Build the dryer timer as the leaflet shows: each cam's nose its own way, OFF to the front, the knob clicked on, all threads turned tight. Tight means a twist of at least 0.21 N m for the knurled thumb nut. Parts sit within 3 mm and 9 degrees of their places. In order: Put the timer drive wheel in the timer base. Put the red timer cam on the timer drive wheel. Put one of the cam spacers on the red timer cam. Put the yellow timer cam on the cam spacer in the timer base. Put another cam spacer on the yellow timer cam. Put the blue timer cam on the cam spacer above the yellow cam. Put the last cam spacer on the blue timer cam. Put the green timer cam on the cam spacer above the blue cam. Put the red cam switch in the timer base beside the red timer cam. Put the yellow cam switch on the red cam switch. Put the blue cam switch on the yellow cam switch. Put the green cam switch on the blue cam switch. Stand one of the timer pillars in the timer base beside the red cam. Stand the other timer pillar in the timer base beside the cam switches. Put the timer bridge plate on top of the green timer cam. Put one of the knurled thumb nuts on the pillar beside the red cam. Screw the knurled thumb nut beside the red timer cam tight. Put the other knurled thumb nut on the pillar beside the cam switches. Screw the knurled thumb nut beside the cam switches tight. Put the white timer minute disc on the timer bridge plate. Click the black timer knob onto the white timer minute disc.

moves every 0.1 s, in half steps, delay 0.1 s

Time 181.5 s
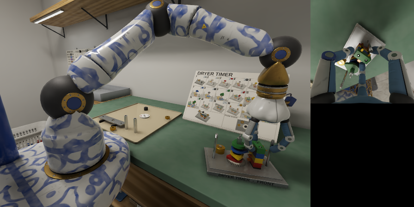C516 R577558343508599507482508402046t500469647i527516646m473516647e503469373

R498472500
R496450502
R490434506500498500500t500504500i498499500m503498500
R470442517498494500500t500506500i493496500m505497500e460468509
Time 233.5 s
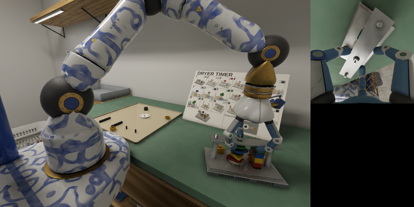C516 R565558343502600509476509403059t500463637i533519639m467519639e496457362

hold
hold
R500488498
R500476500
R500458500
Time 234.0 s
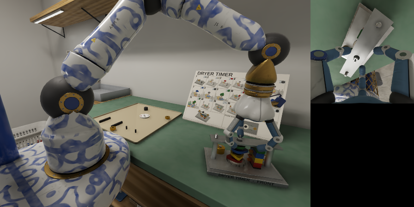C516 R565556342502600509476509403060t500462639i533519639m468519639e496457362

R500446500
R500454500
R500470500
R500486500
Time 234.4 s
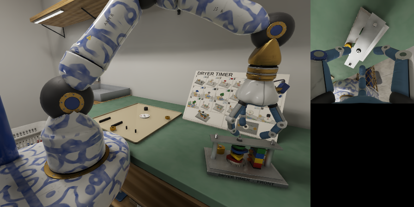C516 R565546342502600509476509403060t500462639i533519639m468519639e491453360

hold
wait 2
Rt500498501i502501501m498501501
Rt500488506i510506506m490506506
Rt500472509i521512509m479512509
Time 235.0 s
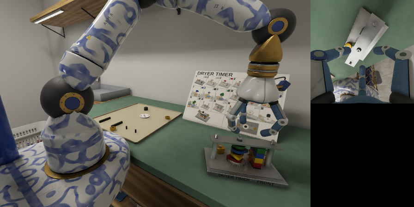C516 R565545342502600509476509403062t500461640i534520640m467520640e491453360

Rt500463506i529516507m471516507
Rt500469501i526514502m474514502
R500498500i519511498m481511498
Rt500493499i510506498m490506498
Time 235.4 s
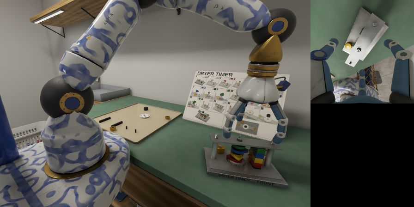C516 R565545342502600509476509403135t500421647i564537648m436537648e491453360

hold
hold
Rt500501500
R500494500t500501500
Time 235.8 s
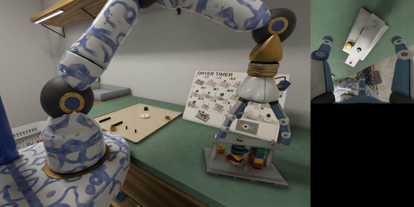C516 R565545342502600509476509403142t500417647i571541646m429541647e491453360

R500482502
R496470508500492500500t500505500i495497500m505497500
R490464520498480498500t500511500i490494500m510494500
R483474534498466498500t500511500i490494500m510494500
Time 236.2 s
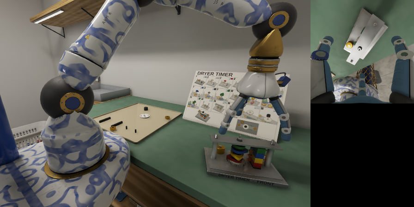C516 R564541344502600508481509402142t500421647i568539647m432539647e488451360

R475496550498450496500t500509500i490495500m509495500
R471510563498440496500t500506500i490494500m509495500
R467516569498434496500t500505500i490494500m509495500
R467518569498434496500t500505500i490494500m509495500
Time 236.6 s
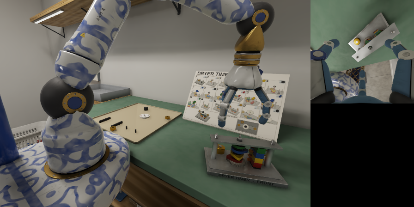C516 R560540354502600508514507401117t500433647i557533647m443533647e483448360

R469518569496434496500t500507500i490494500m509494500
R469518569496432496500t500507500i490494500m510494500
R467518569498432496500t500508500i490494500m510494500
R467518567498434496500t500508500i490494500m510494500
